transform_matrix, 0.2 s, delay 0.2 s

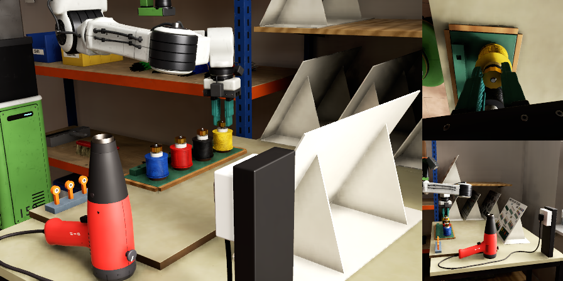R 582 267 114, 0 0 -100, 97 23 0, 26. Base. Camera 1458 -907 484, -59 76 -28, 79 61 -3
matrix: -0.232 0.973 0.000 0.582 0.973 0.232 0.004 0.267 0.003 0.001 -1.000 0.114; gripper: 0.026
base: 0.000 0.000 0.000

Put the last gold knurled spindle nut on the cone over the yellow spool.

matrix: -0.241 0.971 0.000 0.581 0.971 0.241 0.003 0.267 0.003 0.000 -1.000 0.112; gripper: 0.036
